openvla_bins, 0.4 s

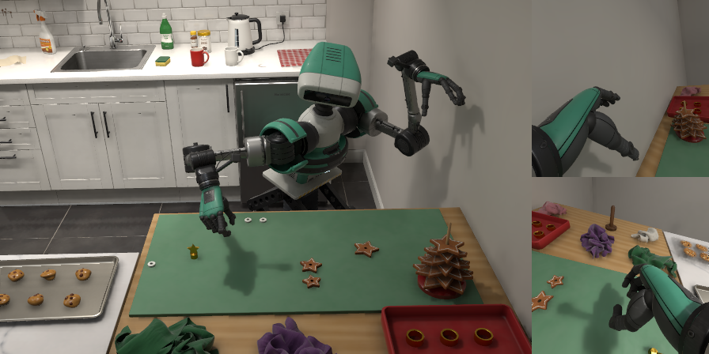R -96 153 1661, 45 81 38, -14 48 -86, 22, tips 16 21 106, 17 73 107, 6 43 74, -10 40 66, -21 39 60. L 536 -215 1797, 11 98 -18, -62 21 75, 96, tips 15 12 123, 21 -106 124, 4 -106 125, -12 -107 122, -28 -104 102. Base. Camera 1093, -3 -87 -49

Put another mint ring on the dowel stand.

52 157 161 129 137 132 59 128 128 128 128 128 128 128 128 128 128 128 128 128 128 128 128 128 128 128 128 128 255 128 128 128 128 128 128 128 128 128 128 128 128 128 128 128 128 128 128
